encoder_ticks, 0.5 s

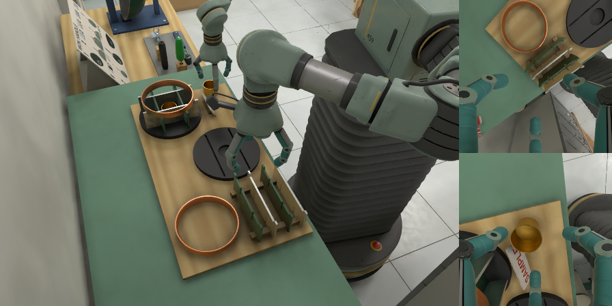R joints 89 42 -104 94 -118 89 58, 522 -249 81, 0 0 -100, -84 54 0, 84, tips 0 -50 147, 43 25 147, -43 25 147. L joints 116 47 -106 91 -110 114 -86, 517 303 306, 0 0 -100, 0 -100 0, 84, tips 0 51 147, 43 -25 147, -43 -25 147. Torso joints 364. Base. Camera 659 772 873, -12 -64 -76, -98 18 1
3057,2532,861,3118,701,3062,2712,84,0,-50,147,43,25,147,-43,25,147,3371,2585,841,3080,794,3348,1068,84,0,51,147,43,-25,147,-43,-25,147,364,0,0,2048

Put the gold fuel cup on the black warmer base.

3063,2519,845,3072,728,3041,2518,84,0,-51,147,44,25,147,-44,25,147,3372,2585,841,3081,794,3348,1068,84,0,50,147,43,-25,147,-43,-25,147,364,0,0,2048
